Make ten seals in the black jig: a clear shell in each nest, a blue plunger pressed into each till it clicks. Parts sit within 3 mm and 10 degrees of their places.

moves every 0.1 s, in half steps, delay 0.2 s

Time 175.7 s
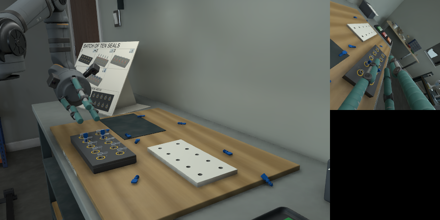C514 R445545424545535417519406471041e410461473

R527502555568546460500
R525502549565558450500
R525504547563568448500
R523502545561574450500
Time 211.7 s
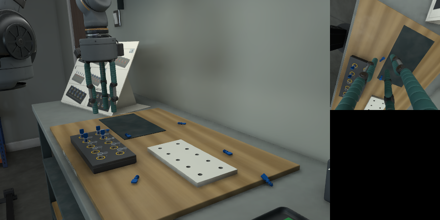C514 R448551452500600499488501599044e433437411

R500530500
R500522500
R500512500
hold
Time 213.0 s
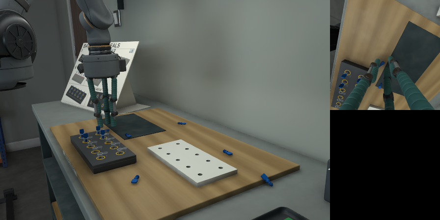C514 R448561452500600498489502599020e435442418

R500508500
R500506500
hold
hold
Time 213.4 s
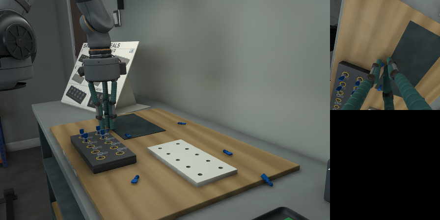C514 R448563452500600498489502599019e436442419

R500498500500500502491
hold
hold
hold
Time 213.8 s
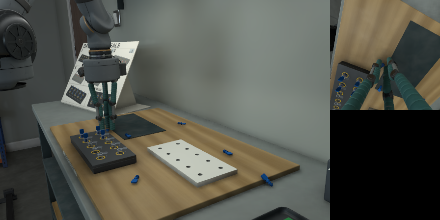C514 R448563452500600498489502599017e436442418

hold
hold
R500488500500500500507
R500474500
R500464500
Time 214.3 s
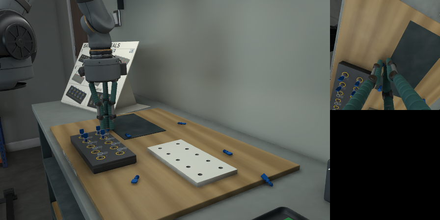C514 R448563452499600498489502599014e436442418

R500460496500500500490
R503454482506496504500
R508450463515492509500
R513462441529488516496
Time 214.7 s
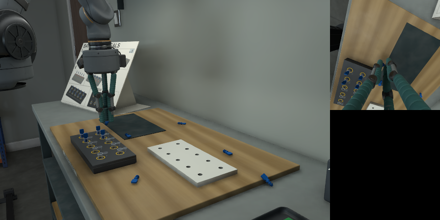C514 R448554451499600499488501599013e434437410

R516478425539486522500
R519488421543488522500
R520492427543490522500e551510373
R518494431545490519500
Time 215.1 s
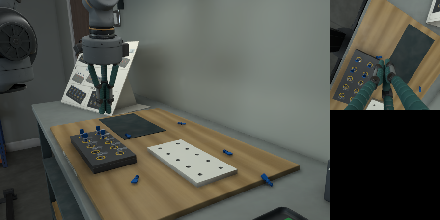C514 R451547438487597522481476595006e441432385

R518494431547490519500
R520494433547490519500
R520494433549490519500
R516494439553492519500
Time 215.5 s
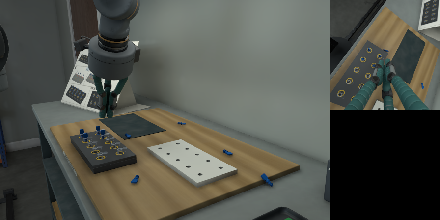C514 R455546423471582550480444580006e452438362

R513496451553492517500
R508498469551492517500
R505498486551494517500
R502498494551496513500
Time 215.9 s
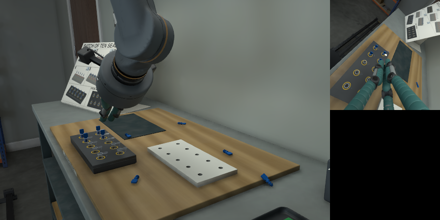C514 R458544411458553574485416552006e470453348

R502500496547498509500
R500508498536498506500
R500518502522498503500
R498522502510498501500
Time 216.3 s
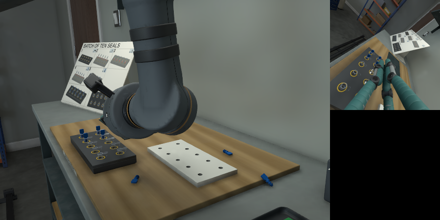C514 R458544410452519586493402518006e482474343

R498522500
R500516500
hold
hold
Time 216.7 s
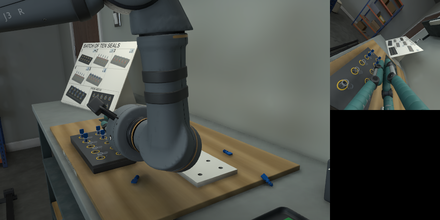C514 R458548410451512586494401510006e485482344

hold
R498486500498502500500
R500474500494502502538
R500476500480502505500
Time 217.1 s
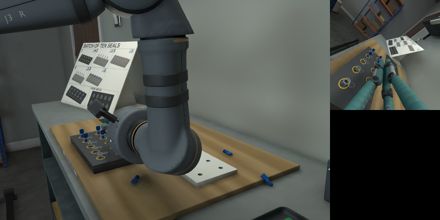C514 R458549410451512586494401511006e484480344

R500486500466504506500
R498496502456506503500
R498502504448508501500
R496502508444512497500
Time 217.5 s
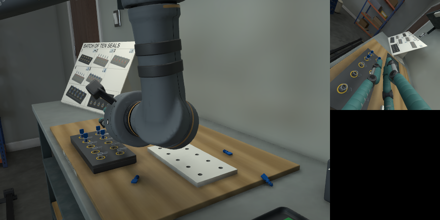C514 R458544410453527584497404529024e478464345

R495502516444514495500
R490504531446514493500
R484506543448516493500
R481506551448518493500
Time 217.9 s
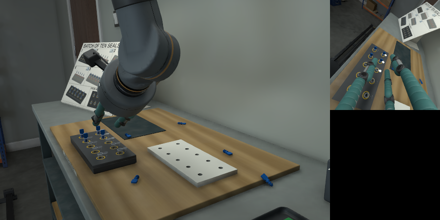C514 R457545413461561569500425566044e462444354

R481506555449518491500
R483506553453518489500
R485506549457520488500
R483506549459520486500
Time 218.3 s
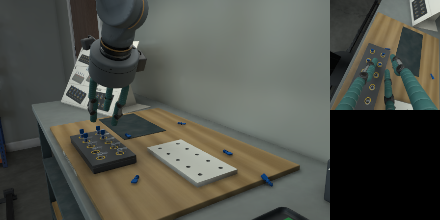C514 R453547424474586544505455589044e447434370

R483506551461520484500
R483508551461522484500
R483512551463526484500
R485518551467528484500
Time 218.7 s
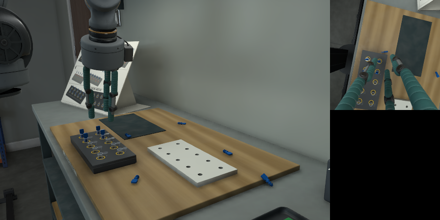C514 R450547435488597520515482597044e437431389

R490526535477522487500
R495532516488512493500
R500530500
R502524496
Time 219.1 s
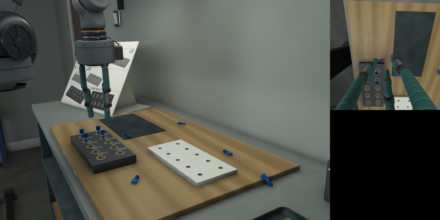C514 R447552444500600501531499595044e432435407

R502514498
R500506500
hold
hold
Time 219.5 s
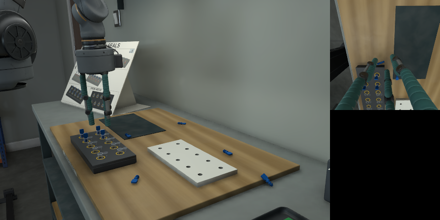C514 R447556444500600500531500595044e433436409

R500500500500500500475
R502504500
R502508500498496500500
R504512500
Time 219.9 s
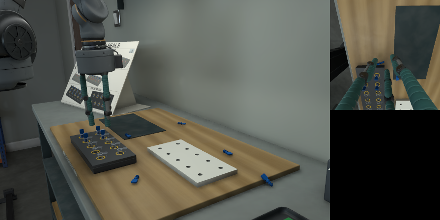C514 R447556444500600500531500595039e433436409

R502512502498496500500
R502510502500494500500
R502510500
R502512500500498500500
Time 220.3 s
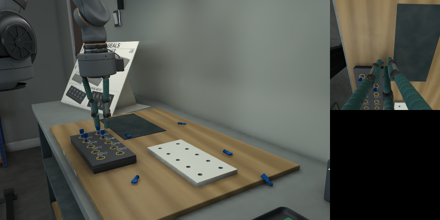C514 R447559444500600499528501596019e434438412

R500512500
R500510500
R500510500
R500510500
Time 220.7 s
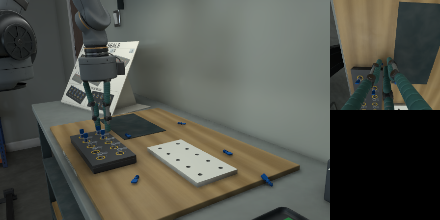C514 R448561444500600499527501596019e435439413

R498510500
R494506500500498500500
R490502501500496500500
R488500501500494500500
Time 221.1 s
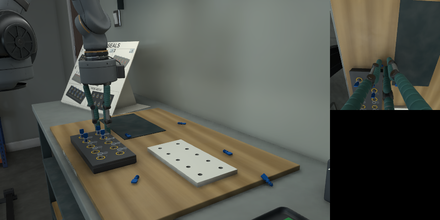C514 R447563444500600499526501597019e435440415

R488500503500494500500
R490500503500492500500
R490500503500492500500
R490500503500494500500
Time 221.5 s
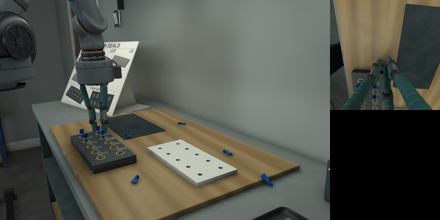C514 R445563445500600499521501598019e434439415

hold
hold
hold
R502498500500504502500
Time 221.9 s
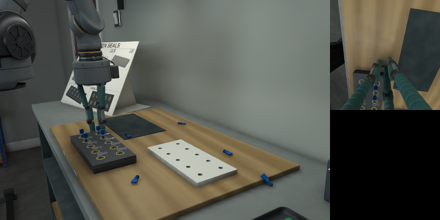C514 R443563445500600499519501598019e433439415

R504498498500516500500
R504500496500528500495
R502500494500534500500
R502500494500534500500e504500494
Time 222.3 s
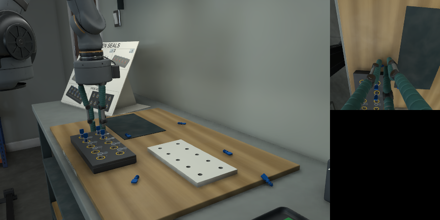C514 R444563444500600499530501595019e434439415

R502500494500532500500
R502502494500526500500
R500502498500514500500
R500500500
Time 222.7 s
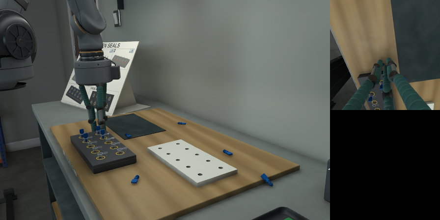C514 R444563443500600499551501586014e434439414

hold
R500500500500500500495
R500500500
hold
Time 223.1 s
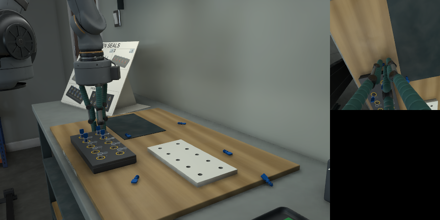C514 R444563443500600499553501585014e434439414

hold
hold
hold
R500486500
R500472500
